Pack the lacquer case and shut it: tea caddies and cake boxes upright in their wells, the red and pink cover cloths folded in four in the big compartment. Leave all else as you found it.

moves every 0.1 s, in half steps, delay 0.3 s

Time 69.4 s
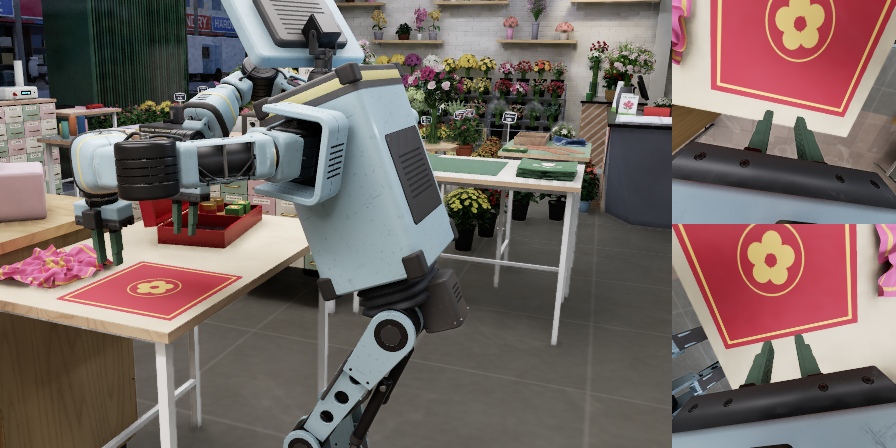C515 R407612637496599489407500537030e446518699 L382610576503600507593500462030e423546508

R499564507e487560514 L500564504
R499548503e493540504 L501548502
R502536499e494536501 L502536499
R502518499 L502520499
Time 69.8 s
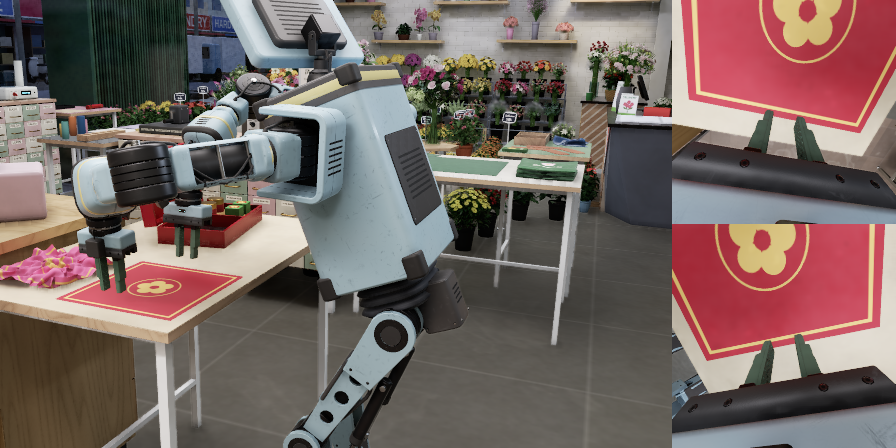C515 R407627639496599488407500538030e443531701 L382625577503600507593500462030e420550510

R500506500
hold
hold
hold
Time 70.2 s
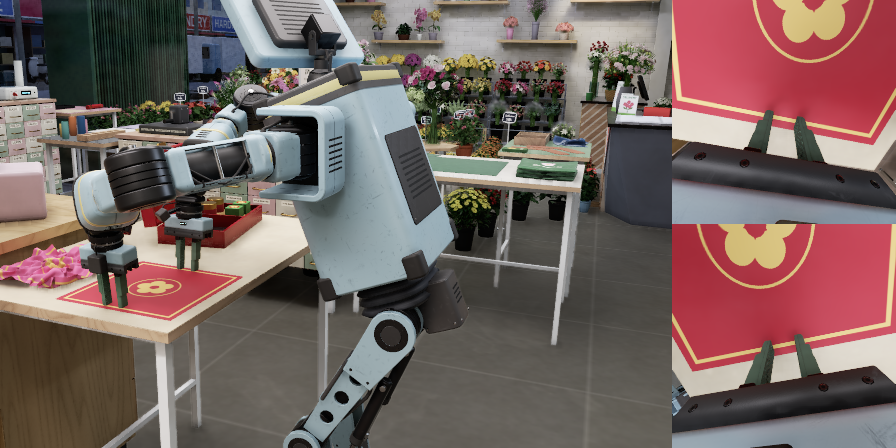C515 R408632639496599489407500537030e442536702 L382630577503600507593500462030e419551511

R500502500 L500502500
R500504500 L500504500
R500506500 L500504500
R500506500 L500504500
L500506500
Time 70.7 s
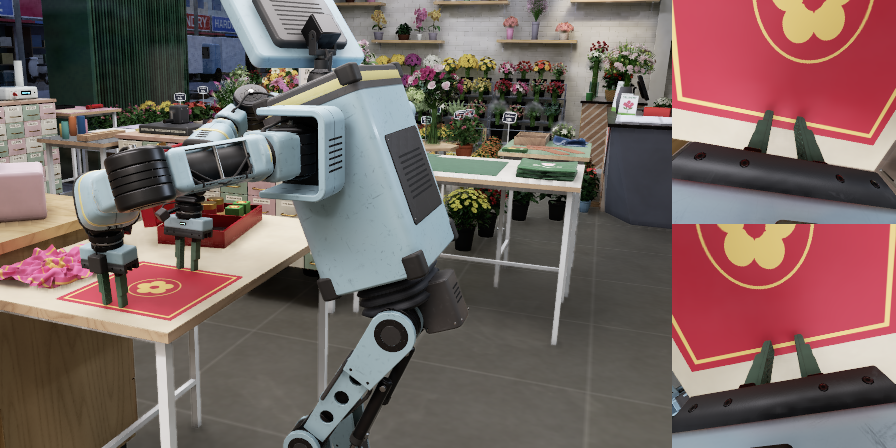C515 R408632639496599489407500537030e442536702 L383630577503600507593500462030e419551511

L498506501
hold
hold
R500506500500500500490 L500506500499500498490
R500506500500500500490 L500506500499500498490
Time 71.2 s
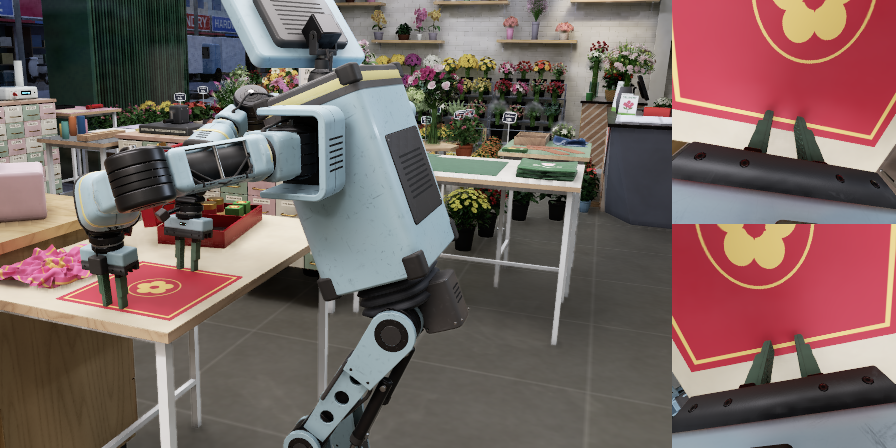C515 R408632639496599489407500537030e442536702 L382631577502600507593500462030e419551511

R500506500500500500490 L500506500500500500490
R500506500500500500490 L502506499500500500490
R500506500500500500492 L502506499499500498491
R498506501500500500495 L501506497499500498495
hold
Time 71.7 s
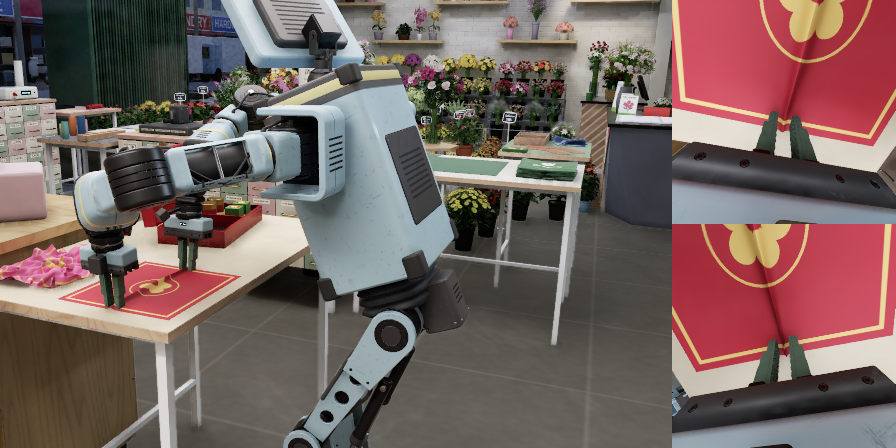C515 R408632639496599488407500537011e442536702 L382631577502600507593501462012e419551511

R500506500500500500495
hold
hold
hold
